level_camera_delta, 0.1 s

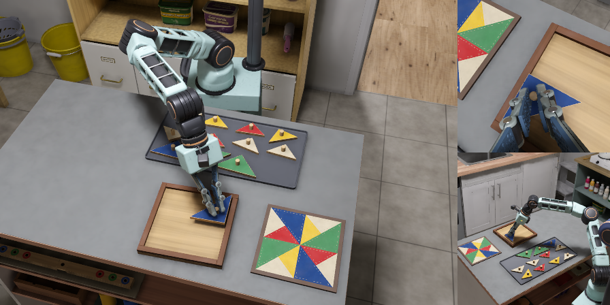R -42 1011 704, 24 88 -40, -85 -1 -52, 11. Camera 1074, -1 75 66, 100 1 0

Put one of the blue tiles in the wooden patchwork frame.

R499503500500500500489
